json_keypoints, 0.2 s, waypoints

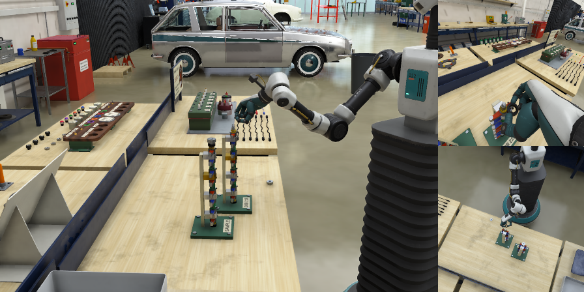R 581 -402 1100, 51 -4 -86, -8 -100 0, 12, tips 18 26 106, 18 63 108, 6 44 68, -10 41 61, -21 40 55. Base. Camera 1513 1022 1587, -48 -82 -32, -86 51 -1
{"arm": {"points": [520.6, -397.4, 1203.0, 582.5, -386.4, 1099.5, 579.9, -418.6, 1099.6], "thumb": [18.0, 26.1, 106.0], "index": [17.9, 63.1, 107.9], "middle": [6.1, 43.6, 68.0], "ring": [-9.6, 41.3, 60.7], "little": [-21.2, 40.2, 55.1]}, "base": [0.0, 0.0, 0.000]}

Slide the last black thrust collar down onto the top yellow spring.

{"arm": {"points": [519.7, -397.7, 1203.0, 581.6, -387.4, 1099.5, 579.1, -418.2, 1099.6], "thumb": [18.0, 26.9, 105.4], "index": [18.1, 61.3, 107.2], "middle": [6.1, 43.7, 68.8], "ring": [-9.7, 41.5, 60.6], "little": [-20.9, 40.2, 55.0]}, "base": [0.0, -0.1, 0.000]}
